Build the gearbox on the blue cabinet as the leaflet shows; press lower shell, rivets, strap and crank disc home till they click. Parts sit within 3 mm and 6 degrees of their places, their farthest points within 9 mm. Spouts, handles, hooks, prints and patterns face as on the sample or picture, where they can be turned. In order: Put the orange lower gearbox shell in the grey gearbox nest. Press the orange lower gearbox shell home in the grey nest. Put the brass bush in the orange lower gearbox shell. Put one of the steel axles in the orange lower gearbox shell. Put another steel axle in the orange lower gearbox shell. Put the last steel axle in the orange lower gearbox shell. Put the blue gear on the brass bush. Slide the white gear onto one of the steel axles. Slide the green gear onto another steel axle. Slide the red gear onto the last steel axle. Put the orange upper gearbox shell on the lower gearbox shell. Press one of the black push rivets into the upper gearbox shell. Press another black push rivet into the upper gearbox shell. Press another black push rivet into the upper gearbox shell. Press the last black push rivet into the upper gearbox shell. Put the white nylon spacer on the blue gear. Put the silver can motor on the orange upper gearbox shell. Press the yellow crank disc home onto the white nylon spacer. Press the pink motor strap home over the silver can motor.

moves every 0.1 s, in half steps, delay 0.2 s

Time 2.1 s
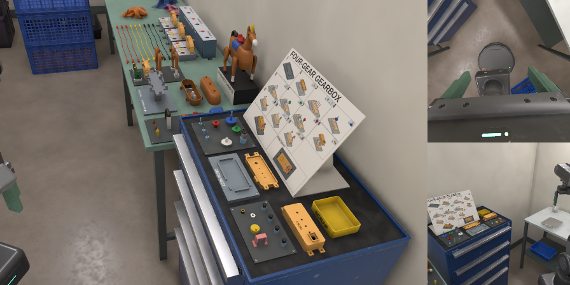C538 R424612331500600500470500404110e343555375

hold
B502504500
B508513500
B516525500
B523536500
B527544501
B530549501
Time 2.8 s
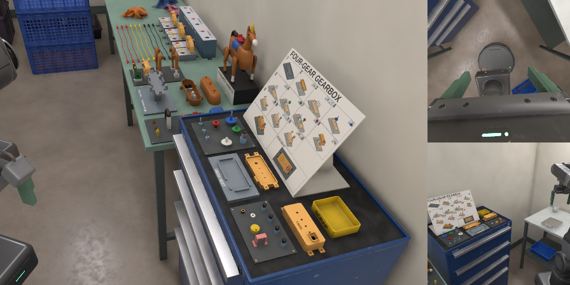C538 R430612337500600500470500405110e348555379

B530549500
B529546500
B525540501
B519531501
B512520500
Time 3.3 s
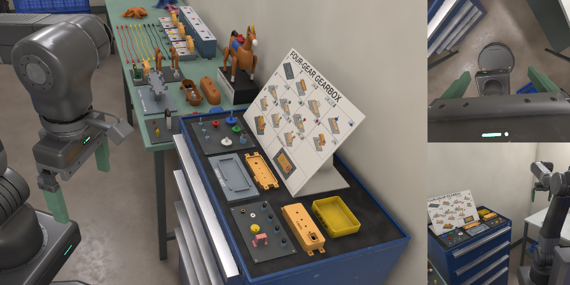C538 R454612358500600500471500404110e371555399

B505508500
hold
hold
R508504510500502500500 B500501500
R520512523500506500500
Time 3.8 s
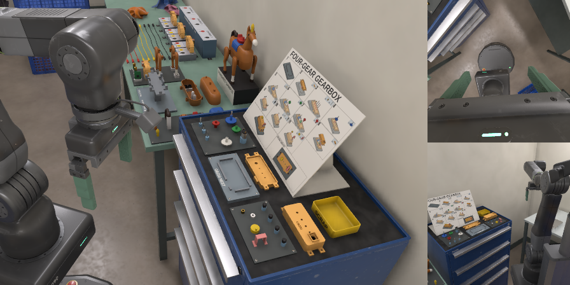C538 R460612363500600500471500404110e379555407

R535522541500512500500
R548530555500516500500
R558536567500520500500
R562538572500522500500
R564538576502522499500
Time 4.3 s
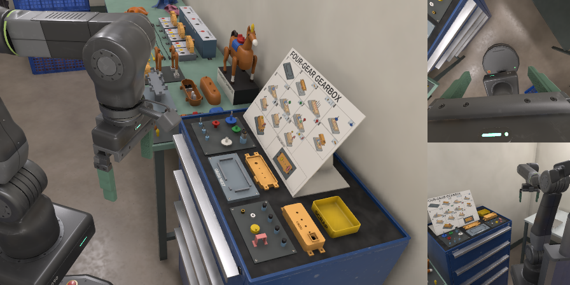C538 R469618373500600500461499408110e382554405

R565540575501522497500
R565540575501522497500
R565540575502524499460
R565540573502524499460
R565540573500522500460
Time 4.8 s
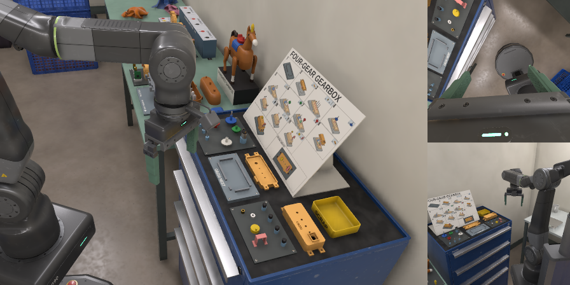C538 R487629394500600500442500418110e395554404

R565540575499522498500
R565540575501522497460
R565538573501522497481
R564538571502522499500
R563540574502522499500
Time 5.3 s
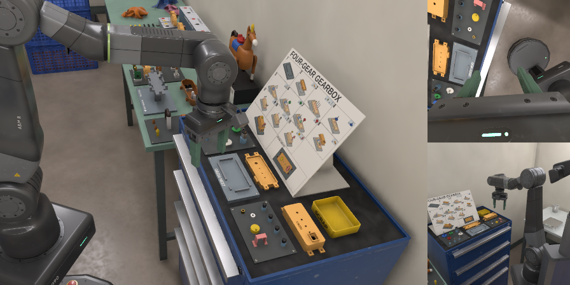C538 R505640414500600499426499433070e414557409

R563540574501524497500
R563538574501524497500
R562538572502522499500
R562540572500522500500
R562540572499522498500
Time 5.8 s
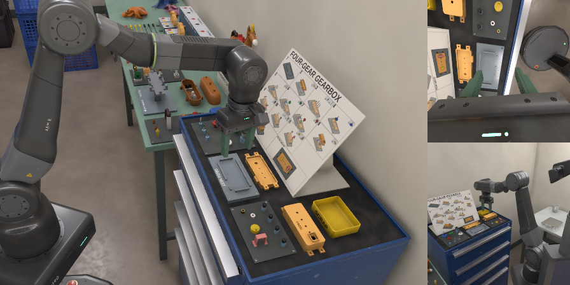C538 R523651435500600500413500451061e434565419

R559542569501520497500
R553546562502516499500
R542548549502512499500
R532548538
R520538523501502497500
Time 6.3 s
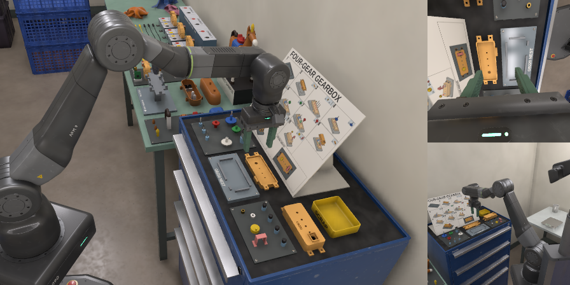C538 R540664454499600500405499467061e452579432

R511528513
R504514507
R501506502500500500500
hold
hold
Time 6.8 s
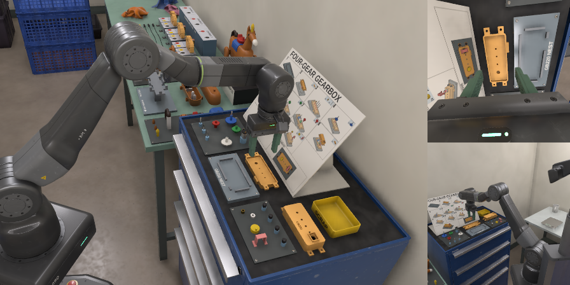C538 R545672459500600500405500469061e458586436

hold
hold
hold
R495496497
R494496496
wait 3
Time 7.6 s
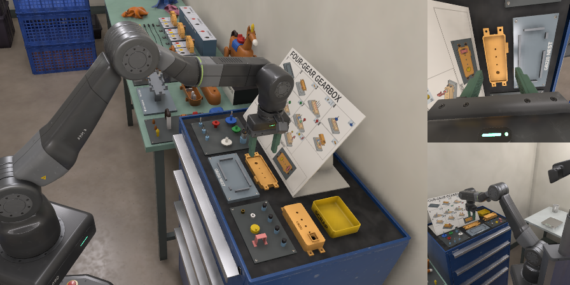C538 R544672459500600500405500469061e458586436

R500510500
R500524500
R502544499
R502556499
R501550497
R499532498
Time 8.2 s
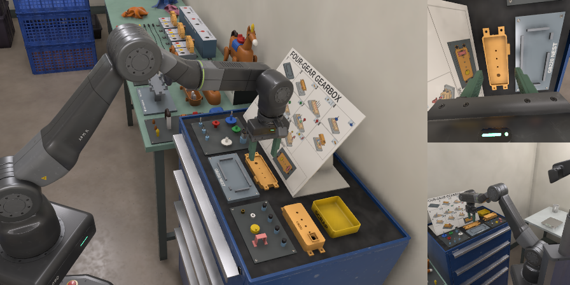C538 R545677459500600500405500469061e460588437

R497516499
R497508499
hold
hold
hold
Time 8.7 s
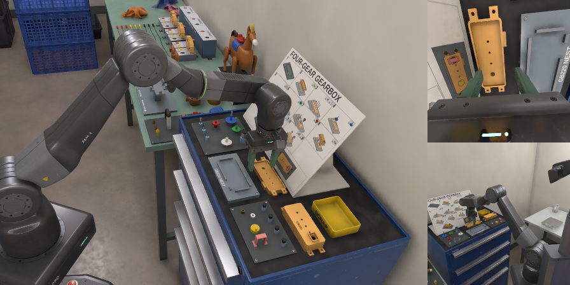C538 R546686459500600500405500469061e463591438

R507494489
R516490480
R521494474
R519498475
R511502484
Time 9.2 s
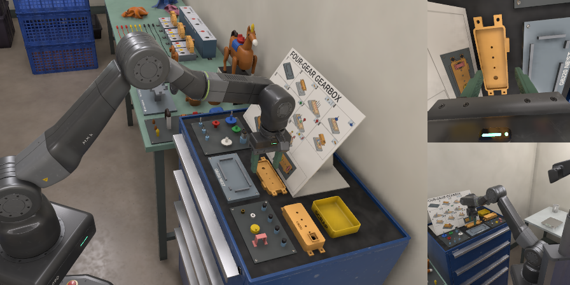C538 R548685456500600500405500469061e464592437

R504504492
hold
hold
hold
R497504499
R497512499
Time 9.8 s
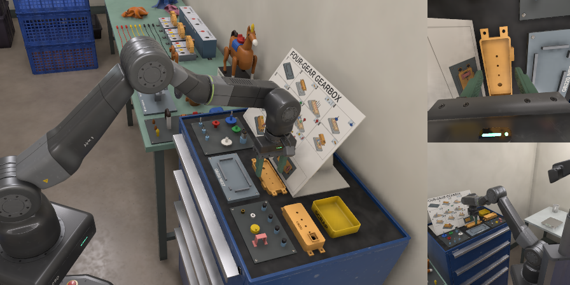C538 R551686453500600500405500469061e466594436

R497514499
R497510499
hold
hold
R498500501
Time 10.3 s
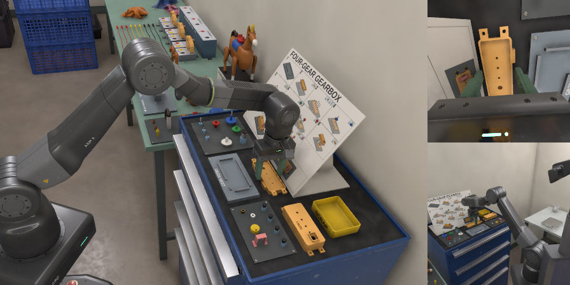C538 R551689453500600500405500469061e467594436

R498500501500498500460
R497500499500498500460
R497500499500500500460
hold
R497498499500500500460
R497498499500500500490
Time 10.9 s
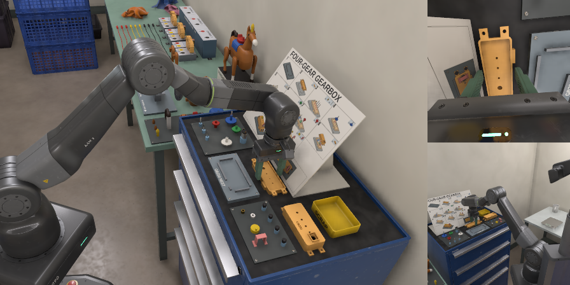C538 R551689453500600500405500469053e467594436

R497498499500500500490
R497498499500500500490
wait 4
R496486499
R489474498
R463464498
R435464496
R418472494
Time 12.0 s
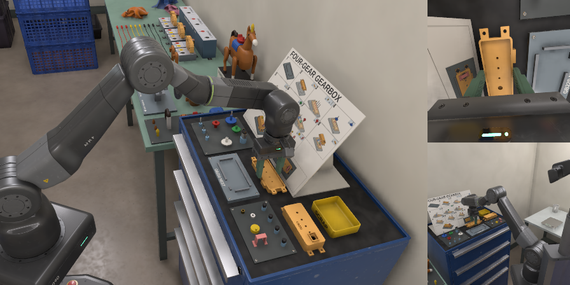C538 R550687453500600500405500469053e466593436

R413482491
R422490495
R435496496
R459504497501502502500
R478510497
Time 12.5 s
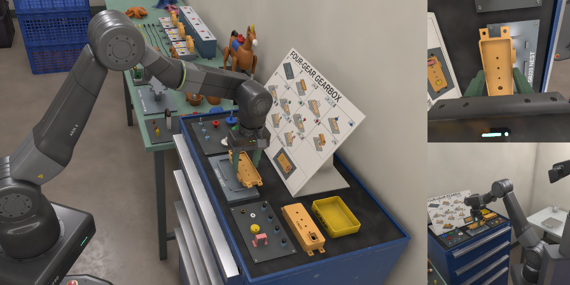C538 R530681452501600500405501469053e450578433

R491510497
R496504499
R497502499
R497500499
hold
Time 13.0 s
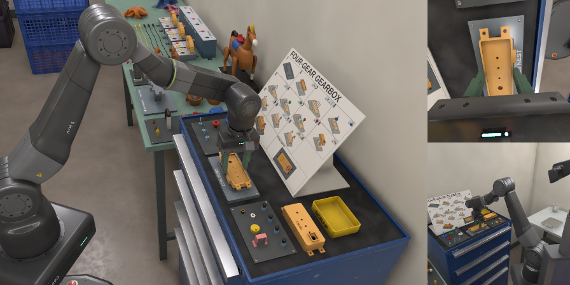C538 R524683452500600500405500470053e448576432

hold
R497500499
R497502499500498500500
R497506499
R497506499
hold
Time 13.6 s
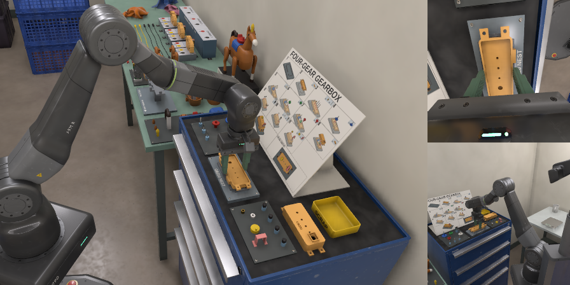C538 R524684452500600500405500469053e448576432

R497500499
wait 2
R497506499
R497514499
R497522499
R497528499
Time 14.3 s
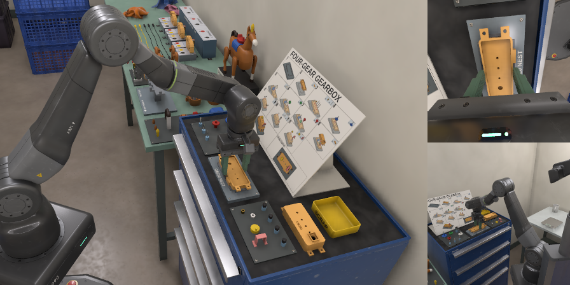C538 R524685452500600500405500469053e449577433

R497530499
R497534497
R497536497
hold
hold
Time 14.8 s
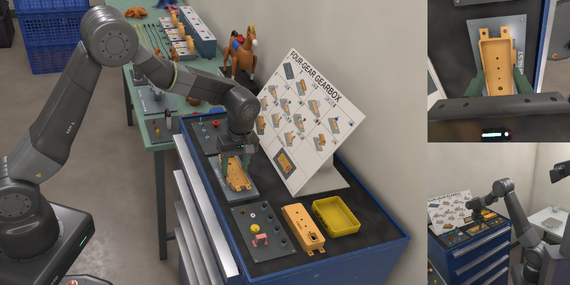C538 R525686452500600500405500469053e449577433

R497516499
R497502499500500500511
R497498497
hold
hold
R497498499
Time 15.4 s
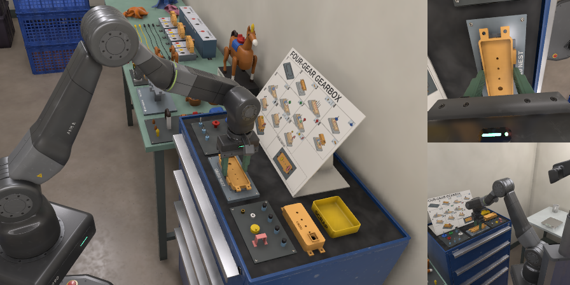C538 R525686452500600500405500469053e449577433

hold
hold
hold
hold
hold
hold
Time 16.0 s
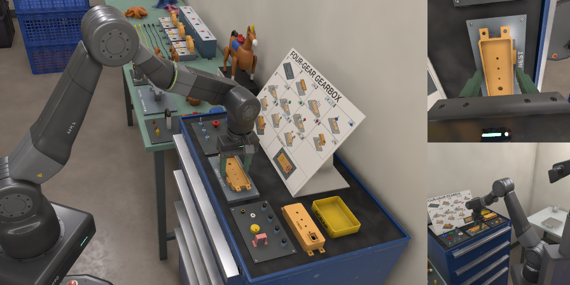C538 R525686452500600500405500469064e449577433

hold
R497492499
R497488499
R497488499
R498490501
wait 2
R497498499500502500460
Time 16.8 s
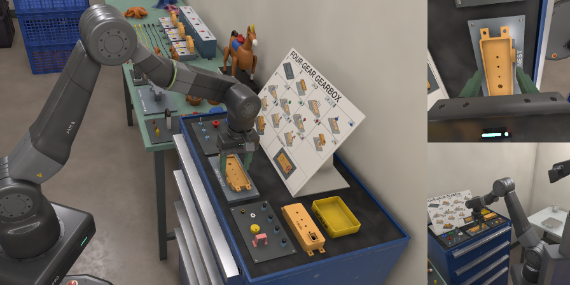C538 R525684452500600500405500469064e448576432

R497498499500502500460
R497498499500500500460
hold
R497500499500500500460
R497500499500500500472
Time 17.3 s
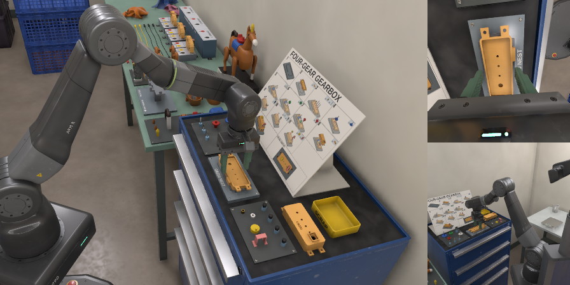C538 R525683452500600500405500469049e448576432

hold
hold
hold
hold
hold
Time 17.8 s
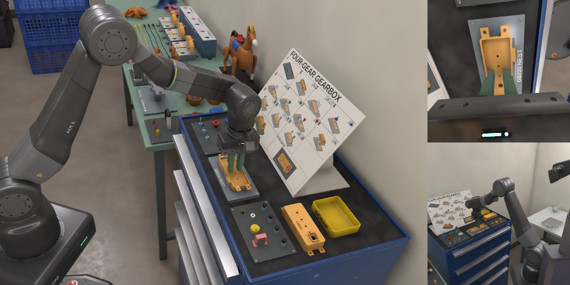C538 R525684452500600500405500469005e448576433

R497504499
R497512497
R497514499
R497512499
R496514499
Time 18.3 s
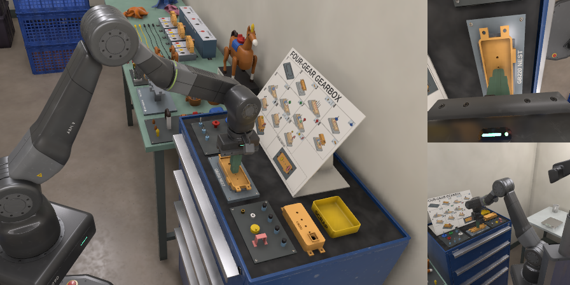C538 R524686452500600500405500469000e449577433

R497524499
R497532499500500500500
R497540499
R497546499
R496550499
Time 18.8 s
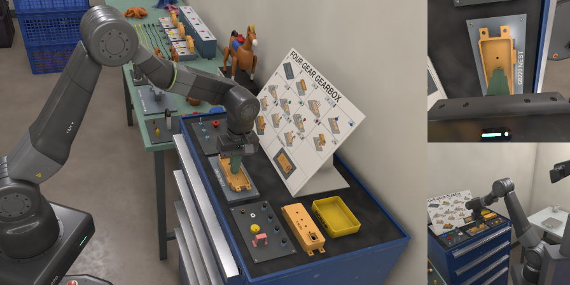C538 R525686452501600500405501469000e449577433

R496552499
hold
hold
R496528499
R496506499
R496502499
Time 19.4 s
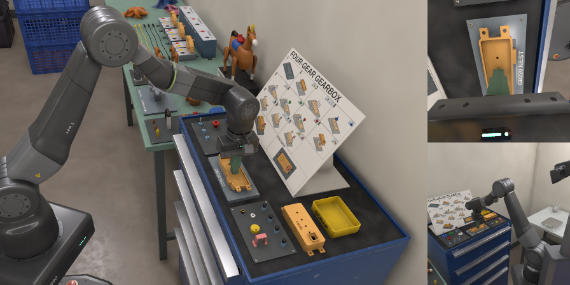C538 R525686452501600499405501469000e449578433

hold
hold
hold
R497496499
R497488499
R497482499501500502500
